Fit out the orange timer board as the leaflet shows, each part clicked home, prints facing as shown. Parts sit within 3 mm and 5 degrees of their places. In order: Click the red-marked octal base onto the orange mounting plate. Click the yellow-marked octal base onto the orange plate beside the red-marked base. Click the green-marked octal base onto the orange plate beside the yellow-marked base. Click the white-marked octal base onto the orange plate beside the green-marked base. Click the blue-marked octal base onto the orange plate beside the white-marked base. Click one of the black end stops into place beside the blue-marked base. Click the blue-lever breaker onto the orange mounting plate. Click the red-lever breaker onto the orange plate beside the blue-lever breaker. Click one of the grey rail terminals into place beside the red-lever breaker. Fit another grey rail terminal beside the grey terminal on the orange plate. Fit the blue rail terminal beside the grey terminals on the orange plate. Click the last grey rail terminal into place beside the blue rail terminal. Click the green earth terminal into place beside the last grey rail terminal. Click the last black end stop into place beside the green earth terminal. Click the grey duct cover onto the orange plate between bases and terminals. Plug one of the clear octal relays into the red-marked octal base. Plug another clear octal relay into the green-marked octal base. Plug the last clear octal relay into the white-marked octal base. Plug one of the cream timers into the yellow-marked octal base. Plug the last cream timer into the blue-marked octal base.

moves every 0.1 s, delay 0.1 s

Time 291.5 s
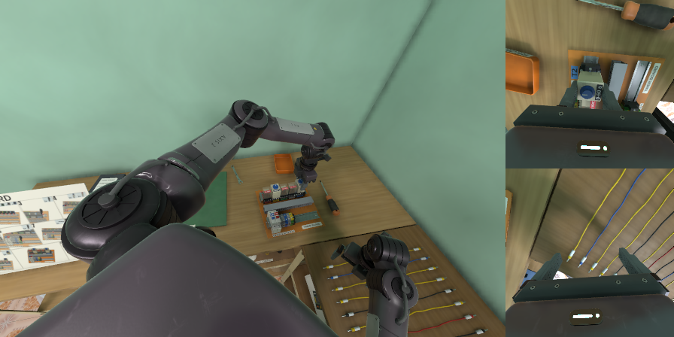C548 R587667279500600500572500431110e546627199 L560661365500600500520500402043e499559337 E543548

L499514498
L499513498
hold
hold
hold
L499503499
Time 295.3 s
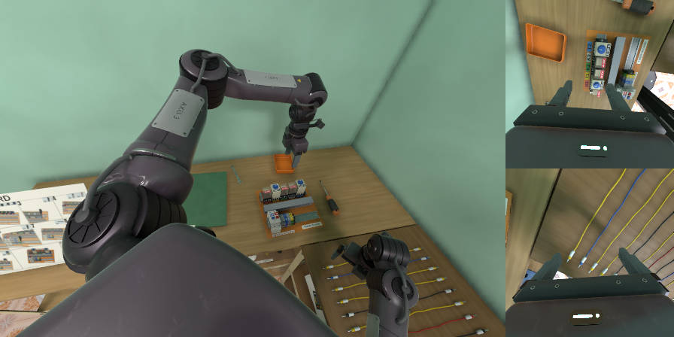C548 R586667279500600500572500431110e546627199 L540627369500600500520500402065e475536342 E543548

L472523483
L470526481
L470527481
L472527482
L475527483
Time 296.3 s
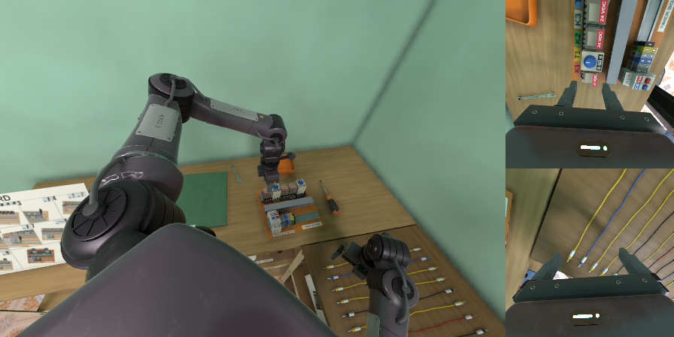C548 R587666279500600500572500431110e547627199 L520651357500600500520500402048e456547344 E543548

L499500499
hold
hold
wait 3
L501499498
Le505497500
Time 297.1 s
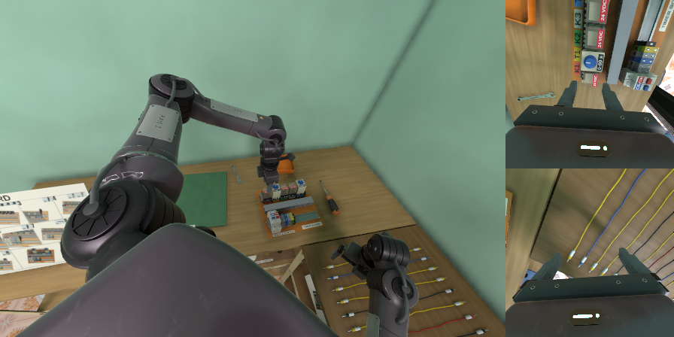C548 R587666279500600500572500431110e547627199 L520651357500600500520500402048e456547344 E543548

hold
hold
hold
hold
L500509498
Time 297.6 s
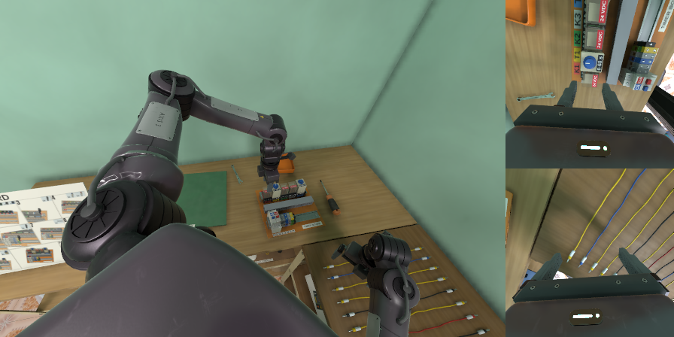C548 R587665279500600500572500431110e547627199 L521650357500600500520500402048e457545344 E543548

L500519498
L500524499
L501523499
L500517499
L500509498
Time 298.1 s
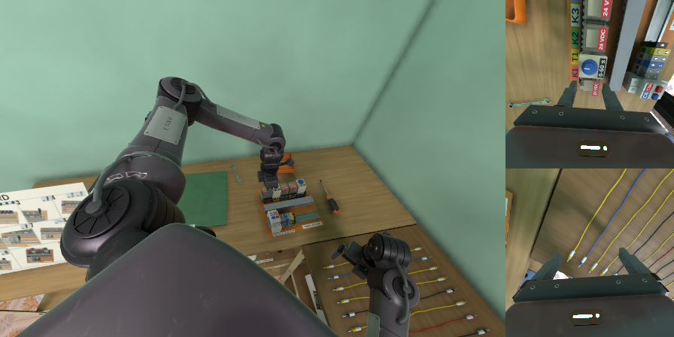C548 R587666279500600500572500431110e546627199 L521661357500600500520500402048e460550344 E543548

L500503498
hold
L500499499
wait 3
L500499499500500500460
L500499499500500500460
L500499498500500500460
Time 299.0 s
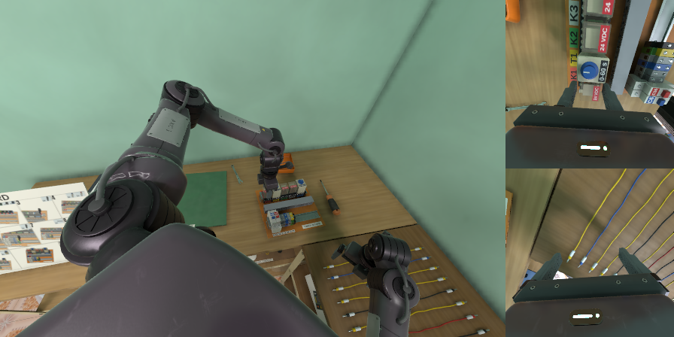C548 R587665279500600500572500431110e547627199 L521662357500600500520500402048e461551345 E543548

hold
hold
L500499499500500500466
hold
hold
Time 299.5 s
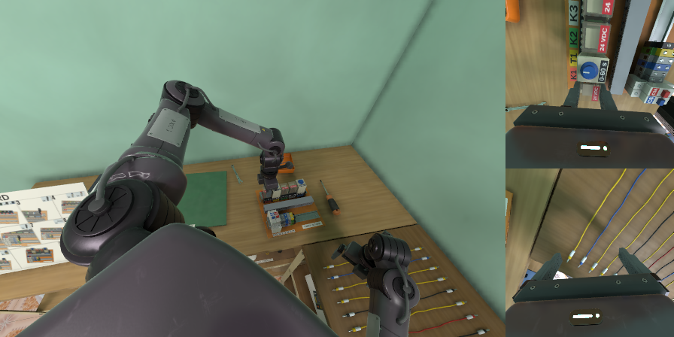C548 R587665279500600500572500431110e547627199 L521663357500600500520500402034e461551345 E543548

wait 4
L499501499
L499503499
L499507499
L499510499
L499511499
hold
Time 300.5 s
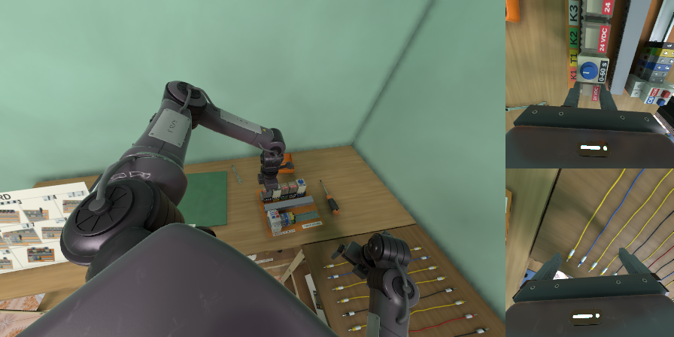C548 R587666279500600500572500431110e547627201 L521663358499600500520500402034e462551346 E543548

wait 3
L499510499
L499504499
L499499499
L499498499
hold
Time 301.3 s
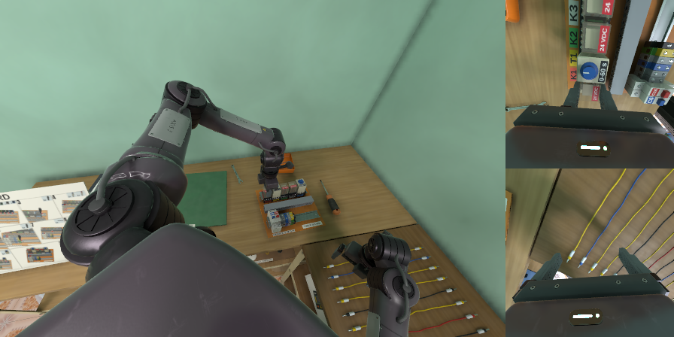C548 R587665279500600500572500431110e547627199 L521662357500600499520499402034e461551345 E543548

hold
hold
L500498499501500500523
hold
hold
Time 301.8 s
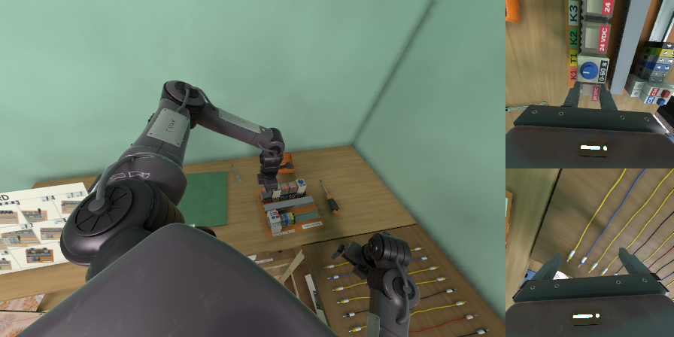C548 R587665279500600500572500431110e546627199 L521662357500600500520500402040e460551345 E543548

hold
hold
hold
L500497499
L500489499
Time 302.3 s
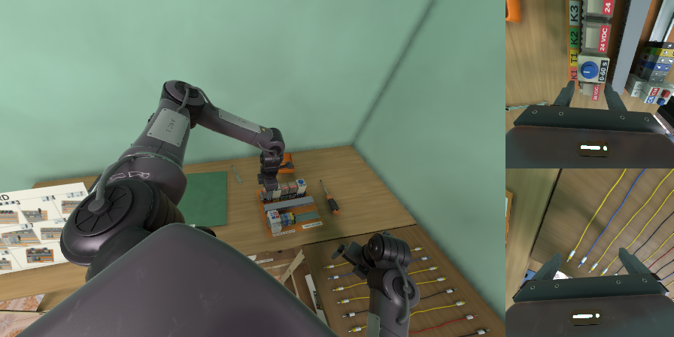C548 R587665279500600500572500431110e546627199 L521662357500600500520500402057e460550345 E543548

L500479498
L500468498
L500460498e492481498
L501457498
L501457498
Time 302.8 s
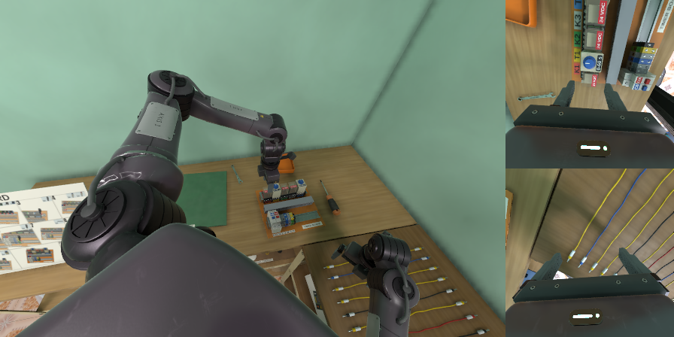C548 R587666279500600500572500431110e547627199 L521645357500600501520501402057e455543344 E543548

L502457498
L504458498
L503466498
L503474498
L502483498e504490499
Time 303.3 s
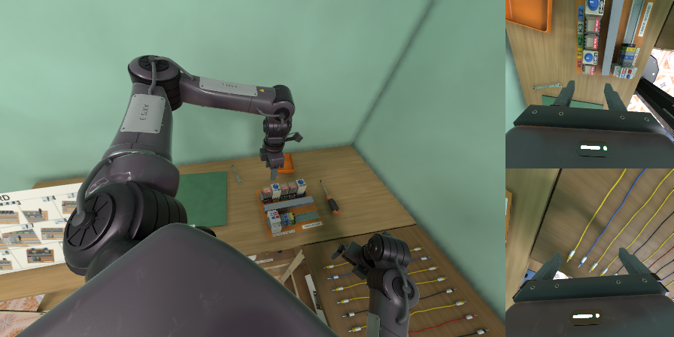C548 R587666279500600500572500431110e547627199 L522625357500600500520500402057e453537342 E543548

L501490499e505490499
Le504492499
hold
L500499498
L500499498
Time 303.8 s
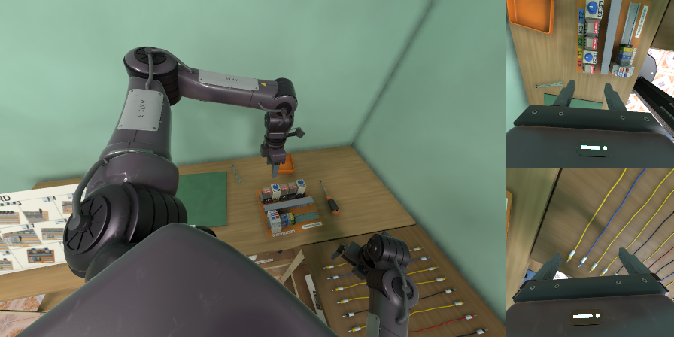C548 R587666279500600500572500431110e547627199 L523623357500600500520500402057e453534342 E543548

hold
hold
hold
hold
hold
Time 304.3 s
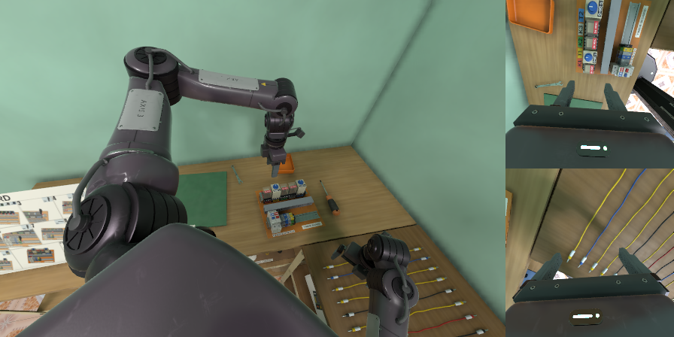C548 R587666279500600500572500431110e547627199 L523623357500600500520500402057e453534342 E543548

hold
hold
hold
hold
hold
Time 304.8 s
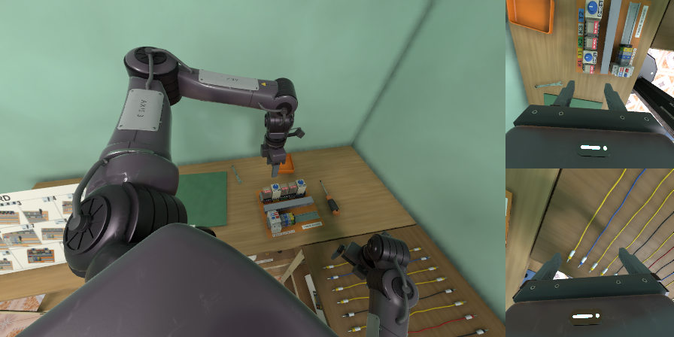C548 R587666279500600500572500431110e547627199 L523623357500600500520500402057e453534342 E543548

done
